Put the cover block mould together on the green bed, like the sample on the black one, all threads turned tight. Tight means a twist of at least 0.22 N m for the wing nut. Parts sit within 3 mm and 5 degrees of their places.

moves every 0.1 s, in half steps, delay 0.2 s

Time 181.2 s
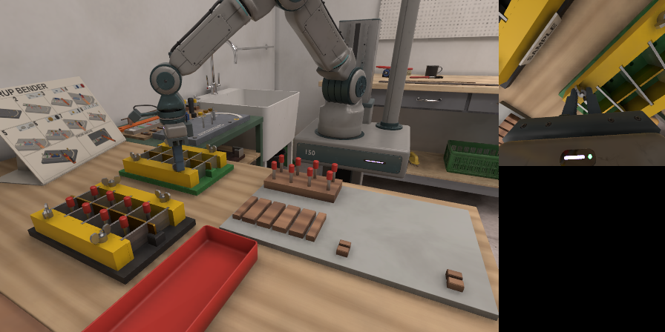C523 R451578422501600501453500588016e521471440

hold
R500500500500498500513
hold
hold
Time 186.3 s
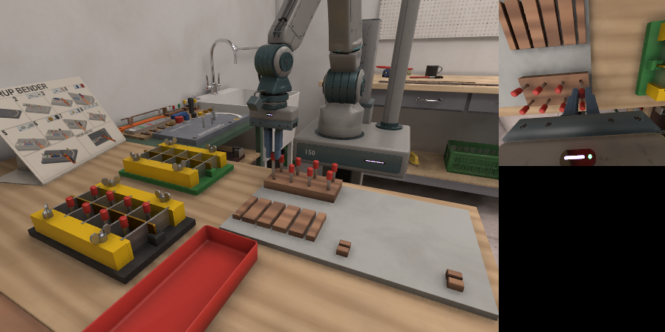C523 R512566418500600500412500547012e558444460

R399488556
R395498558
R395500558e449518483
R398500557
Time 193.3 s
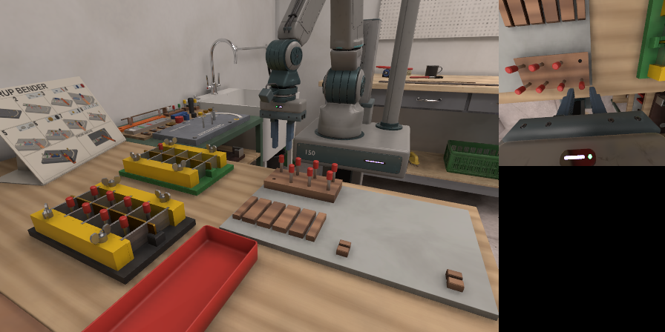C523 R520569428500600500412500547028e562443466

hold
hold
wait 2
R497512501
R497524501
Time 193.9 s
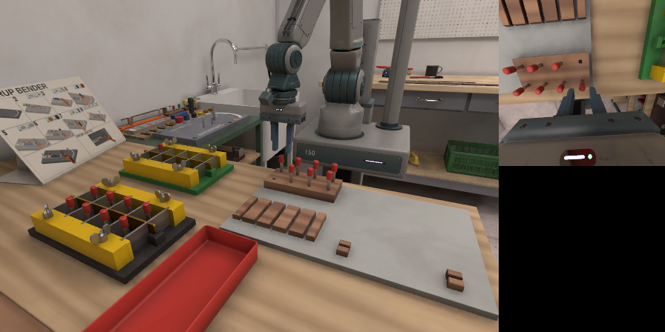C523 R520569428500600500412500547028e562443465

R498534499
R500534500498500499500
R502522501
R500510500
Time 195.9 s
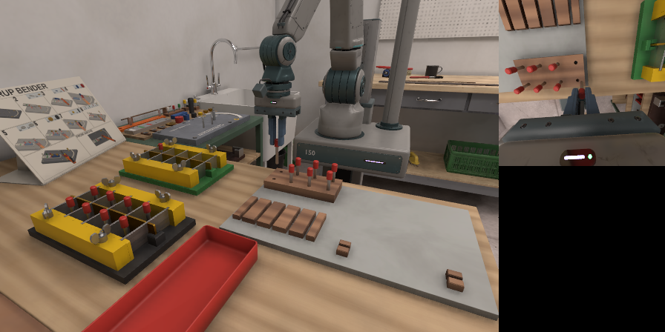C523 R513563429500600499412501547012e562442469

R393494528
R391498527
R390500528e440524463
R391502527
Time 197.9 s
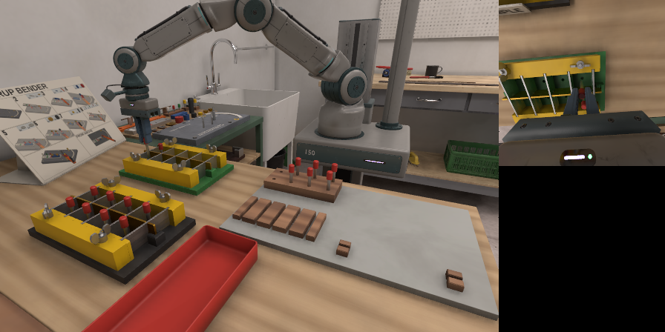C523 R419571452501600499412501547012e501482458

R500504500
hold
hold
hold
hold
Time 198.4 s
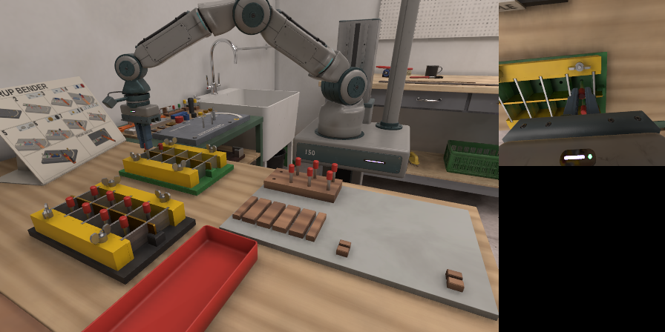C523 R419574452500600499412501547012e501483458

hold
R501502498
R501504498
R501506498499500502500
R500506500
R500508500
R500510500
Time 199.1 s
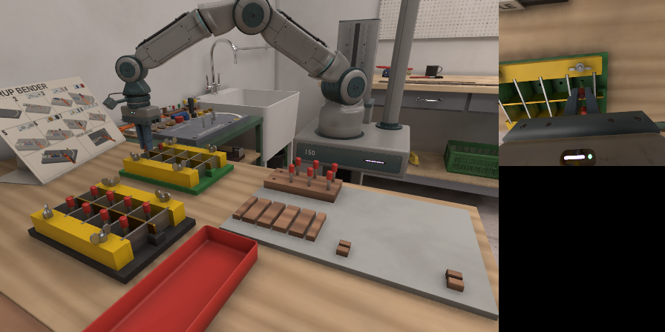C523 R419575452500600499412500547012e501482458

R500512500
R500512500
R500512500
R500512500
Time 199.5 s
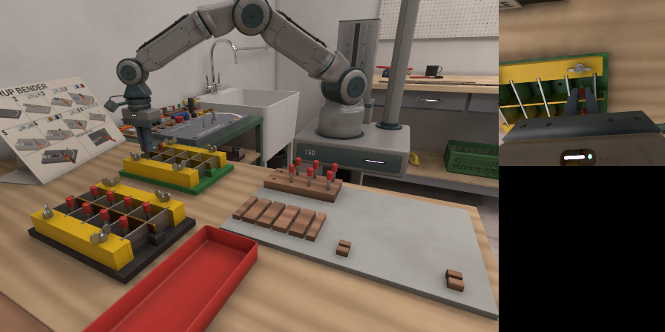C523 R419577452500600499412500547012e500483457

hold
hold
R500502500500500500516
hold
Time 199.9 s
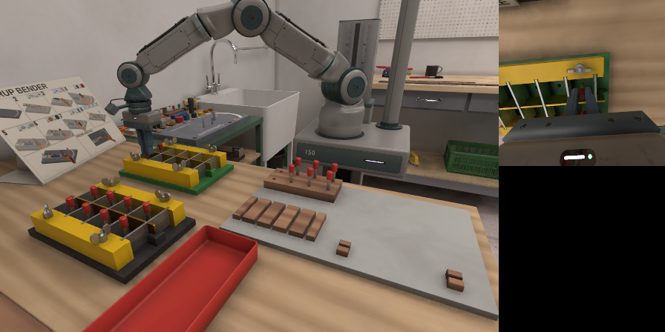C523 R419578452500600499412500547012e500484457

hold
hold
hold
R500488500
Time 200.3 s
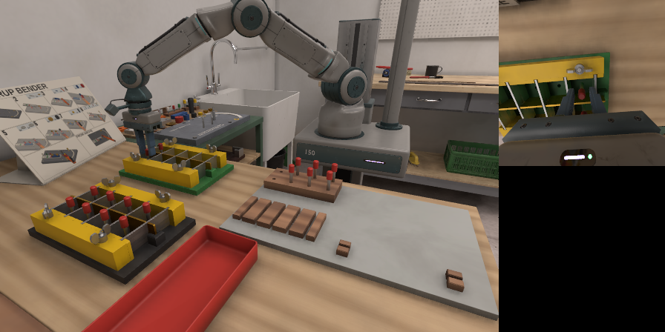C523 R419579452500600499412500547028e500484457

R501474498
R511458495
R525450490
R554454480e547448483
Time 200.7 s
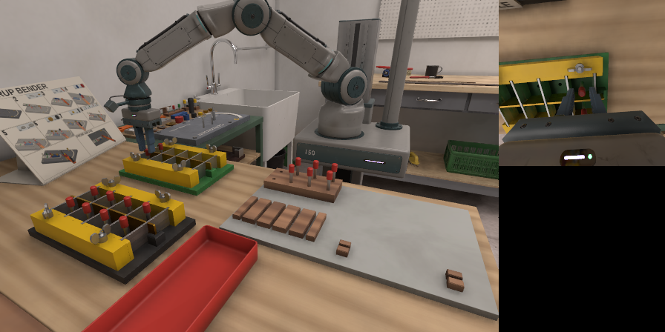C523 R420574451499600499412500547028e501482458

R580466469
R597480461
R603488460
R603494460
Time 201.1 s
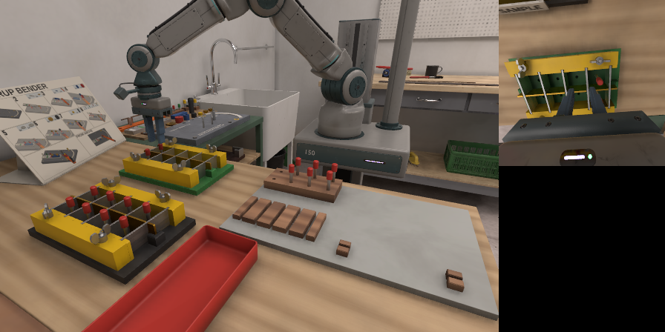C523 R434567446499600499412500547028e513469454

R604494458
R604494458
R604494458
R604494458
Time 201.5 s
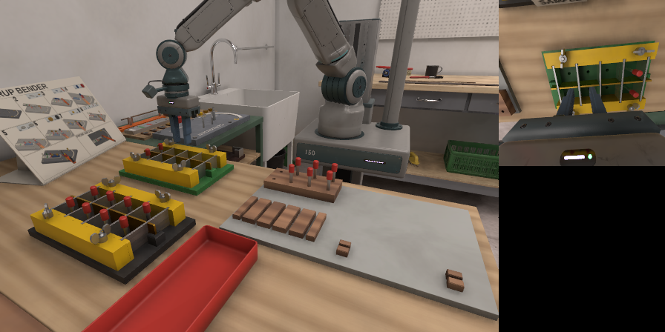C523 R455566438499600499412500547028e528459453

R603494460
R603494460
R604494458
R602494457
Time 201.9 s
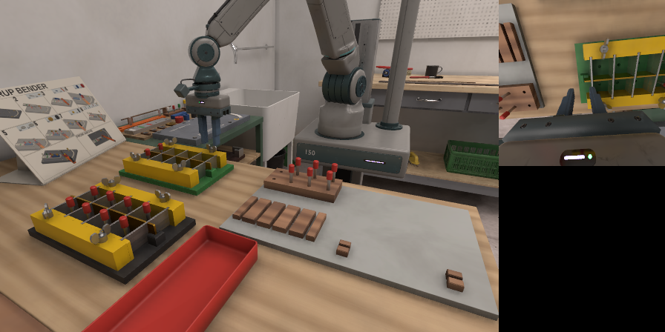C523 R477564430499600499412500547028e542451454

R603494460
R603494460501500498500
R603494460
R602496457
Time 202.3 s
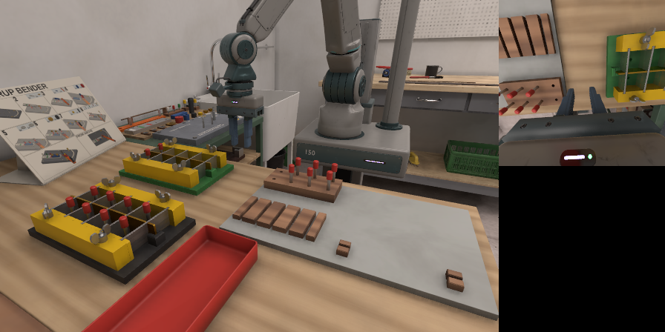C523 R498563421499600500412500547028e554446457

R601498459
R591506464
R572518471
R546530480
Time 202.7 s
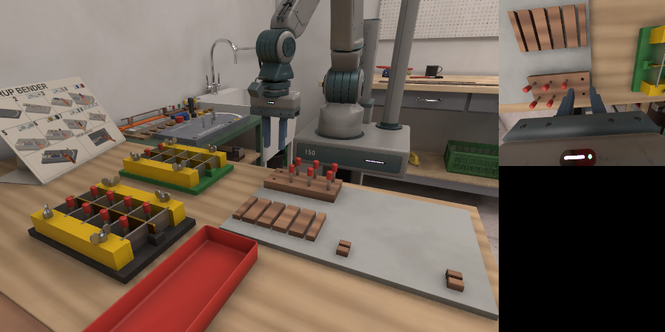C523 R519563414500600500412500547028e563444461

R520534492
R504526498
R500514500
hold
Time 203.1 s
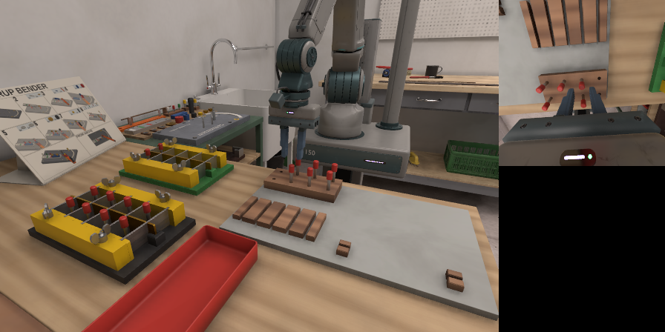C523 R525569411500600500412500547028e563445457

hold
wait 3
R498512499
R498524499
R500534500
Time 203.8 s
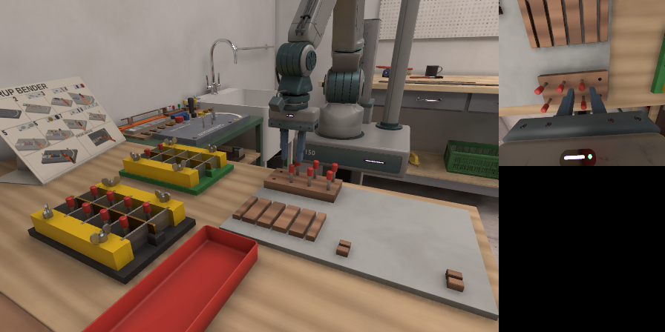C523 R525570411500600500412500547028e562445456

R500532500498500499500
R500522500
R500510500
hold
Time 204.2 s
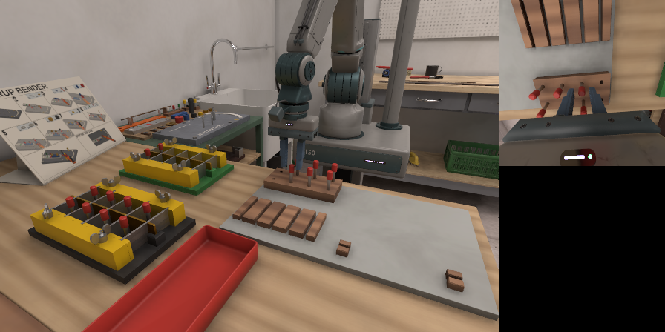C523 R525576411501600500412501547028e560447451

hold
hold
R500500500500500500472
hold
hold
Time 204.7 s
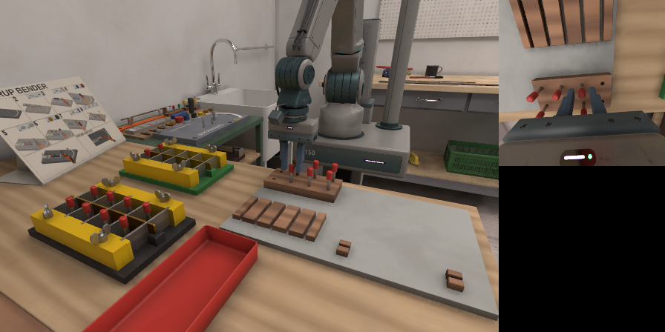C523 R525577411501600499412501547028e560447451

hold
R500490500
R500476500
R493454503
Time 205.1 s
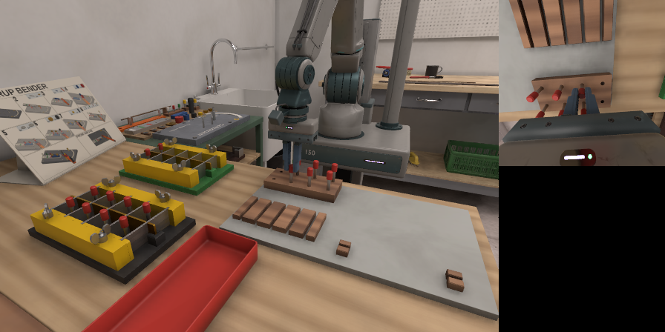C523 R525576411501600500412501547012e560447451

R485436509
R461436522
R434450538
R410472549
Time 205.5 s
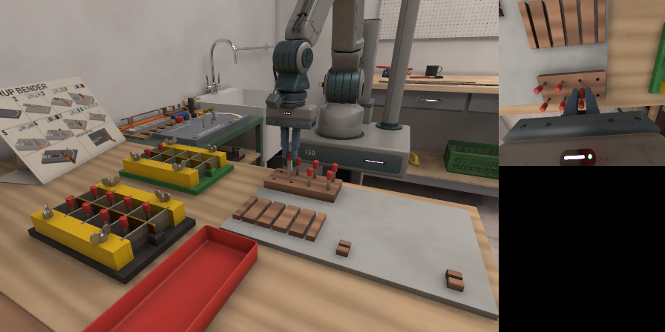C523 R522565413500600499412501547012e563444460

R400488554
R398498557e465510484
R398500557
R399500556
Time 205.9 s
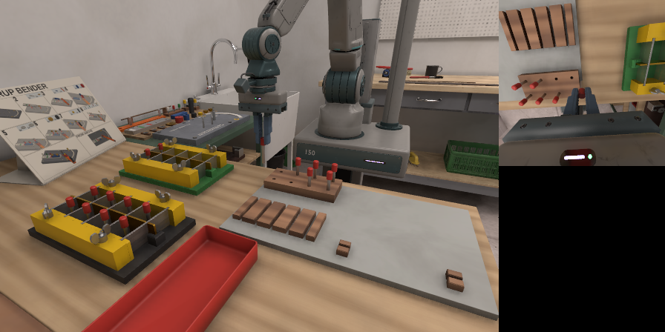C523 R502561423501600499412501547012e557445461

R398500557
R398500557
R399500556
R399500556
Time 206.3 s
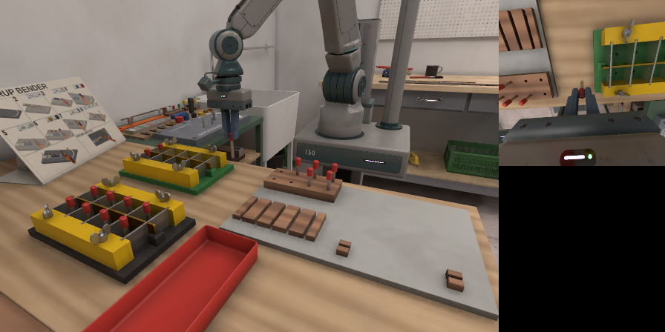C523 R481561435501600499412501547012e546448458

R397500554
R398500557
R398500557
R402504555
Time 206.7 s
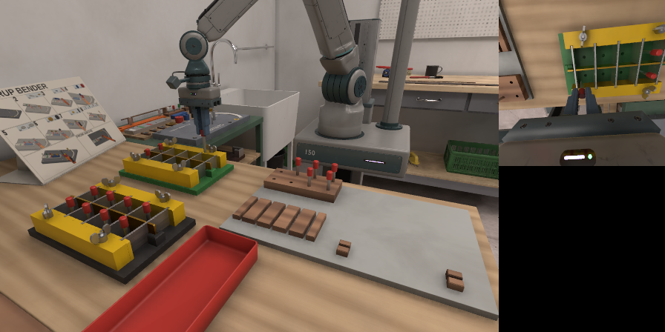C523 R460561446501600499412501547012e532455457

R407512551
R426524540
R452540526
R478548512
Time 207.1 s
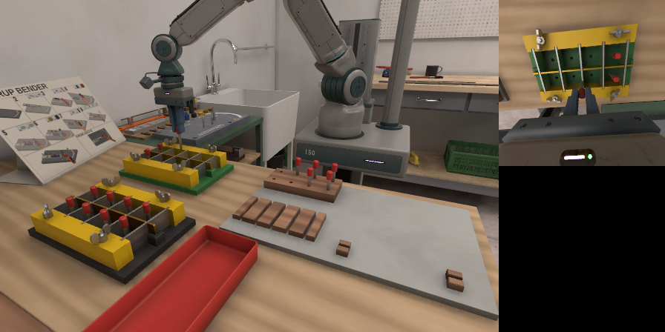C523 R441564456501600499412501547012e518463459

R492548504
R500536500
R501520498
hold
